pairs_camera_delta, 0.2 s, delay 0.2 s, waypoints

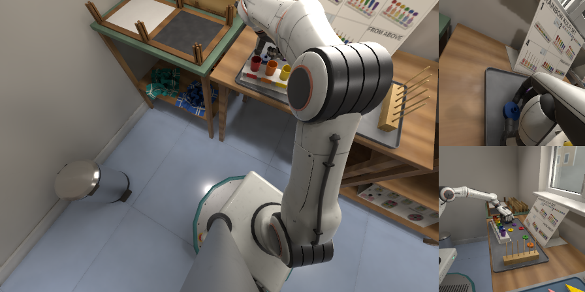R 214 -399 746, 0 36 93, 89 -43 17, 22, tips 23 36 154, 24 97 155, 9 61 101, -14 57 90, -30 56 81. Base. Camera 550, 0 -37 -93

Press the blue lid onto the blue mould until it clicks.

position x=+10 y=-13 z=-63 rotation rx=+0.0 ry=-0.1 rz=-0.2 grip=-15 thumb thumb_x=+3 thumb_y=+19 thumb_z=-6 index index_x=+2 index_y=-17 index_z=-6 middle middle_x=+1 middle_y=+0 middle_z=-7 ring ring_x=-1 ring_y=+1 ring_z=-7 little little_x=+0 little_y=+2 little_z=-6 | base forward=-1 left=+1 turn_left=+0.0
